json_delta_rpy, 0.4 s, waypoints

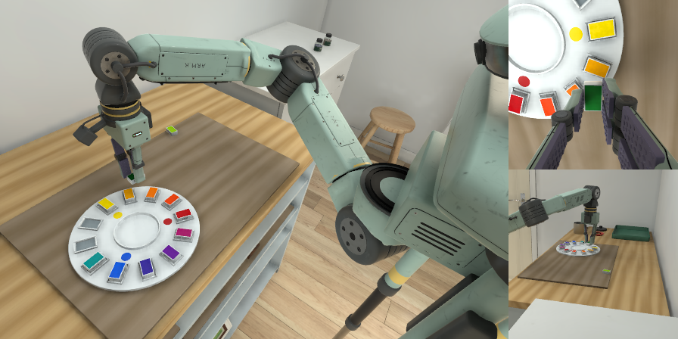R 695 163 91, 0 0 -100, 99 -16 0, 19. Base. Camera 274 431 543, 34 -66 -67, -82 -55 12

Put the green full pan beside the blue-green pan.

{"arm": {"position": {"x": -19.0, "y": 109.1, "z": -10.9}, "rotation": {"roll": 0.2, "pitch": 0.1, "yaw": -14.8}, "grip": 0.11}}
